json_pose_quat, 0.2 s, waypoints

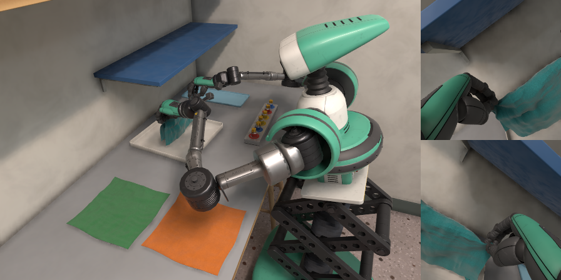R 637 -126 166, 48 11 -87, 87 6 49, 0, tips 14 48 121, 21 56 125, 5 56 124, -12 52 122, -28 54 110. L 634 79 166, 50 -11 -86, -86 7 -51, 0, tips 16 -56 117, 23 -57 124, 5 -55 124, -13 -52 122, -28 -54 109. Base. Camera -28 901 760, 41 -72 -56, -88 -47 -5
{"right": {"position": [0.637, -0.126, 0.166], "rotation": [0.144, 0.653, 0.714, 0.210], "gripper": 0.000, "thumb": [0.014, 0.048, 0.121], "index": [0.021, 0.056, 0.125], "middle": [0.005, 0.056, 0.124], "ring": [-0.012, 0.052, 0.122], "little": [-0.028, 0.054, 0.110]}, "left": {"position": [0.634, 0.079, 0.166], "rotation": [0.152, -0.646, 0.715, -0.217], "gripper": 0.000, "thumb": [0.016, -0.056, 0.117], "index": [0.023, -0.057, 0.124], "middle": [0.005, -0.055, 0.124], "ring": [-0.013, -0.052, 0.122], "little": [-0.028, -0.054, 0.109]}, "base": [0.000, 0.000, 0.000]}

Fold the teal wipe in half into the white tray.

{"right": {"position": [0.670, -0.129, 0.163], "rotation": [0.163, 0.647, 0.710, 0.227], "thumb": [0.023, 0.087, 0.091], "index": [0.019, 0.028, 0.110], "middle": [0.005, 0.043, 0.117], "little": [-0.027, 0.054, 0.110]}, "left": {"position": [0.668, 0.077, 0.164], "rotation": [0.170, -0.641, 0.711, -0.234], "thumb": [0.023, -0.085, 0.094], "index": [0.019, -0.030, 0.110], "middle": [0.005, -0.043, 0.118], "little": [-0.027, -0.055, 0.109]}}
